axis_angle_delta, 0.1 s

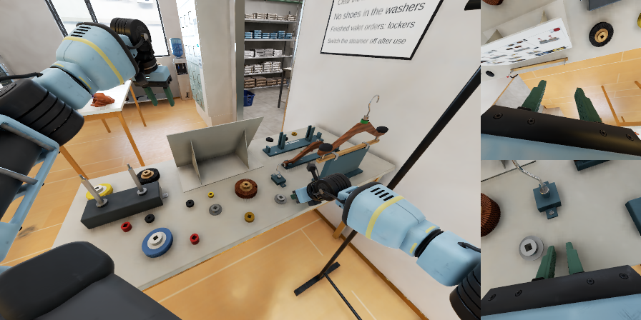R 700 1 802, 41 40 -82, 70 -71 1, 20. L 641 548 1136, 30 12 -95, -35 94 1, 54. Base. Camera 196 35 1320, 73 32 -60, 40 -92 0

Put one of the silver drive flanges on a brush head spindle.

right position: -0.4 1.0 3.6; rotation: 0.13 -0.29 -0.95 0.2; gripper: 4.7
left position: 0.0 0.0 0.0
